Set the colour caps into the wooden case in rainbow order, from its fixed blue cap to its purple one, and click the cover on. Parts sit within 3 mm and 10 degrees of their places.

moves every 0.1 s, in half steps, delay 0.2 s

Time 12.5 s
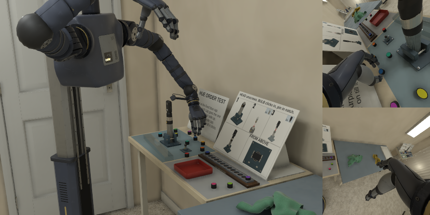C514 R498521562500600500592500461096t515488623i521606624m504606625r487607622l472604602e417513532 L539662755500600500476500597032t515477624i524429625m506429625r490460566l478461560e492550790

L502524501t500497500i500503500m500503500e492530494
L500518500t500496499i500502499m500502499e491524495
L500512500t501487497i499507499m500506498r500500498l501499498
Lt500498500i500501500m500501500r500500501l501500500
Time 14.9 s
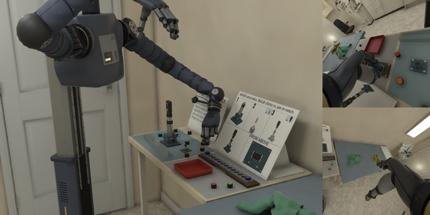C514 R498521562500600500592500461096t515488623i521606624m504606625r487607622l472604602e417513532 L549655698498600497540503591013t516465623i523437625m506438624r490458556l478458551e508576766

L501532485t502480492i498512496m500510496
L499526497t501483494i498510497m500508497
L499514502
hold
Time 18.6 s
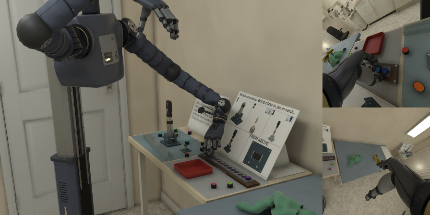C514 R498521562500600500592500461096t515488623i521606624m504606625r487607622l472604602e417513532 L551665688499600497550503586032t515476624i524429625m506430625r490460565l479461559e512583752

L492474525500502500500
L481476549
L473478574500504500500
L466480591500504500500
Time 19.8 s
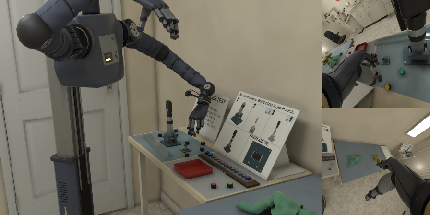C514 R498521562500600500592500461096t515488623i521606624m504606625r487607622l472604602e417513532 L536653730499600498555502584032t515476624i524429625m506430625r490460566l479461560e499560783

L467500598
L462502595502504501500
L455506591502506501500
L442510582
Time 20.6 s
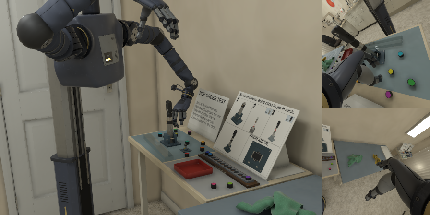C514 R498521562500600500592500461096t515488623i521606624m504606625r487607622l472604602e417513532 L516654770499600499559501581032t515476624i524429625m506430625r490460566l479461560e493541791

L426522511502498501500
L447522506
L471518503500500500500
L488514501
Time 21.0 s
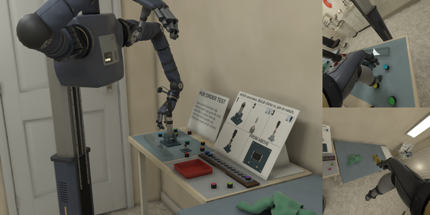C514 R497521562500600500592500461096t515488623i521606624m504606625r487607622l472604602e417513532 L498658775500600500559500581032t515476624i524429625m506430625r490460566l479461560e493536792

hold
hold
hold
hold
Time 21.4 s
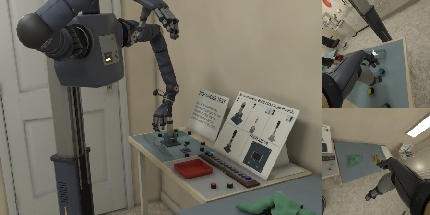C514 R498521563500600500592500461096t515488623i521606624m504606625r487607622l472604602e417513532 L494661776500600500559500581032t515476624i524429625m506430625r490460566l479461560e492538792

hold
L501508498
L501516498t500497500i500503500m500503500
L501522498t500496499i500501500m500501500
L502524496t501488497i499505499m500505498r500500497l500500498
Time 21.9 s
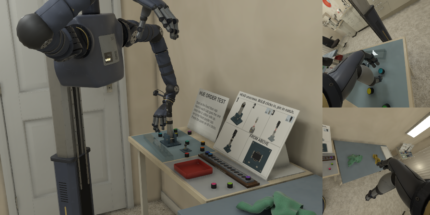C514 R498521562500600500592500461096t515488623i521606624m504606625r487607622l472604602e417513532 L494663776500600500559500581032t515476624i524429625m506430625r490460566l479461560e491539792

L501520498t500499500i500501500m500501500r500501500l501500500
L500512500t501493499i500504500m500504499r500500499l500500499
Lt499503502i501500501m501500501r500500501l500500501
L500502500t500496500i500502500m500502500
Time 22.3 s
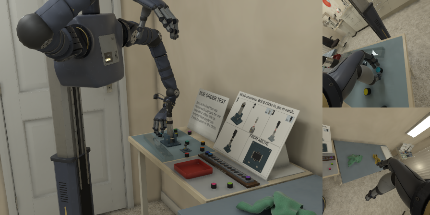C514 R498521562500600500592500461096t515488623i521606624m504606625r487607622l472604602e417513532 L494667775500600500559500581020t516469623i523433624m506434624r490460565l479461559e490544792

Lt501485496i499508498m500508498r500499498l500500498
Lt500497500i500504500m500504500r500500501l501500500
Lt500502501i500499500m500499501
Lt501491497i499505499m500503499r499500500l501500500
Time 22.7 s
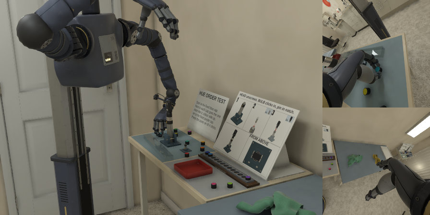C514 R498521562500600500592500461096t515488623i521606624m504606625r487607622l472604602e417513532 L494668776500600500559500581014t515465623i524435625m506437624r490459564l478461558e489545792

Lt503478491i498510496m500508496r500500497l500500497
Lt503473488i498514496m499512495
L500498500i498514495r500500497
L501484498i498515495m499512495r500500497l501499498
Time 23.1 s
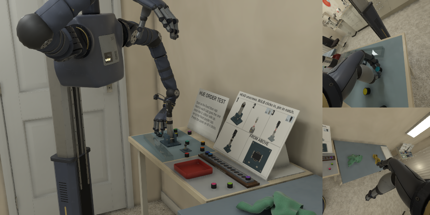C514 R498521562500600500592500461096t515488623i521606624m504606625r487607622l472604602e417513532 L494667776500600500559500581013t516465623i524436625m506437624r490460564l479461558e489545792

L507470499500498500500i498516495m500512495l501499498
L531462500500492500500r500500497l500499498
L560458497499484502500l500500498
L585460488499480502500r500499497l500500498
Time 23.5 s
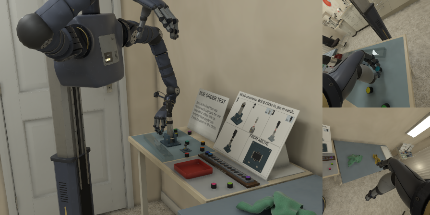C514 R498521562500600500592500461096t515488623i521606624m504606625r487607622l472604602e417513532 L496663775500600500558500581011t516463623i524436625m505439624r490460561l479460555e491541792

L597468474500480500500
L588476451500484500500
L575482429497490501500r500499499l500499499
L558488411
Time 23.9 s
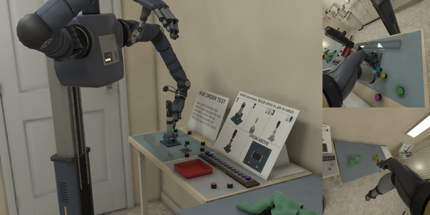C514 R498521562500600500592500461096t515488623i521606624m504606625r487607622l472604602e417513532 L512656772500600500547500588011t515463623i525436625m505439624r490459558l479460552e493538792

L543492400500502500500
L534496396500506500500i496516494r499499499l500499499e512540486
L533498393498506499500
L535500394498504499500
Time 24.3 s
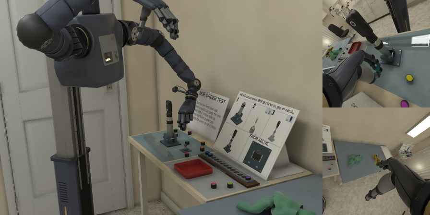C514 R498521562500600500592500461096t515488623i521606624m504606625r487607622l472604602e417513532 L525653754499600499544502590011t516463623i525436625m505439624r490458557l478459552e493545791

L536504397500504500500
L541504400
L545504400
L549504401498500499500
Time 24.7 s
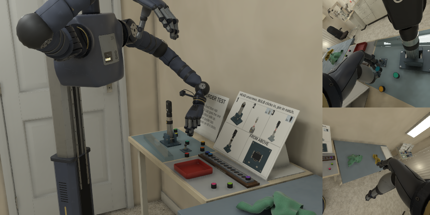C514 R498521562500600500592500461096t515488623i521606624m504606625r487607622l472604602e417513532 L532653731499600498548502588011t516463623i524436625m505439624r490458556l478458551e497557785

L549502401
L547500401
L544502401500502500500
L542504407
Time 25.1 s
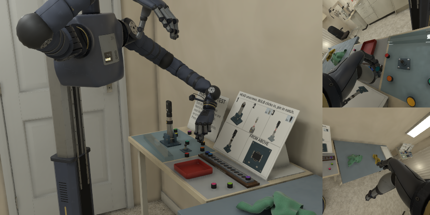C514 R498521562500600500592500461096t515488623i521606624m504606625r487607622l472604602e417513532 L544654706499600498548503588011t516463623i524436625m505439624r490458556l478458551e504570773

L536508413497502501500e540526426
L526520437e530520439
L515530463498502499500e514520455
L504530484
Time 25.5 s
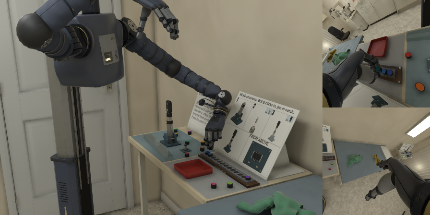C514 R498521562500600500592500461096t515488623i521606624m504606625r487607622l472604602e417513532 L551655688498600497549504587011t516463623i524436625m505439624r490458556l478458551e513579756

L502524496
L499514502501500498500
hold
Lt502476490r500499500
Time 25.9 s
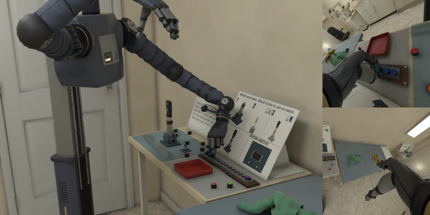C514 R498521562500600500592500461096t515488623i521606624m504606625r487607622l472604602e417513532 L553662683498600497550504586011t516463623i524436625m505439624r490458556l478458551e515582749

hold
hold
hold
hold
L502502501
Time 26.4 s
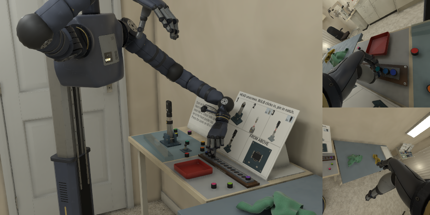C514 R498521562500600500592500461096t515488623i521606624m504606625r487607622l472604602e417513532 L553662683498600497550503586011t515463623i524436625m505439624r490457556l478458551e515582749

L503504499
L503506499
L503508499
L500510500
L500510500
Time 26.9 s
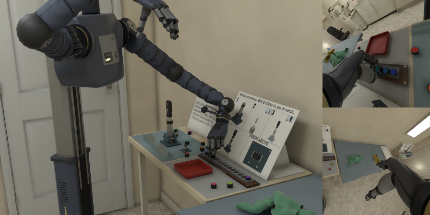C514 R498521562500600500592500461096t515488623i521606624m504606625r487607622l472604602e417513532 L554663683498600497550503586011t515463623i524436625m505439624r490457556l478458551e515583748

L499510502
hold
hold
Lt501482493i498513495m500508496
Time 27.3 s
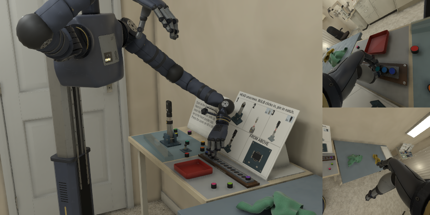C514 R497521562500600500592500461096t515488623i521606624m504606625r487607622l472604602e417513532 L554665683498600497550503586011t515463623i524436625m505439624r490457556l478458551e515584747

Lt500494498i499505499m500503499
L500500500t500501500i500499500m500499500
Lt500502500i500498500m500498500
Lt500503500i500497500m500497500
